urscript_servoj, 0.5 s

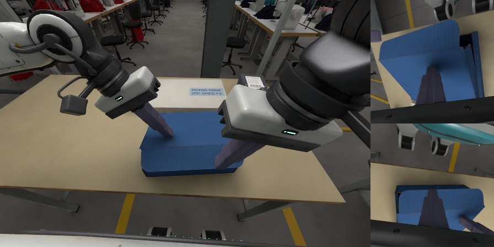R joints 111 41 -79 135 -65 81 -85, 272 -66 1000, 4 26 -96, -3 96 26, 0. L joints 102 51 -87 123 -68 67 -108, 364 63 973, 0 -50 -87, -1 87 -50, 0. Torso joints 292. Base. Head 3 49. Camera 148 4 1258, 66 3 -75, 5 -100 0
servoj([1.9429, 0.7212, -1.3780, 2.3548, -1.1369, 1.4124, -1.4778]) # right
rq_move(255) # right
servoj([1.7817, 0.8921, -1.5249, 2.1405, -1.1786, 1.1766, -1.8899]) # left
rq_move(255) # left
set_torso([0.292])
set_base([0.000, 0.000, 0.0000])
set_head([0.0501, 0.8497])

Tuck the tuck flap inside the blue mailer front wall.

servoj([1.9270, 0.5336, -1.4495, 2.3026, -1.2142, 1.4200, -1.4378]) # right
set_head([0.0523, 0.8497])
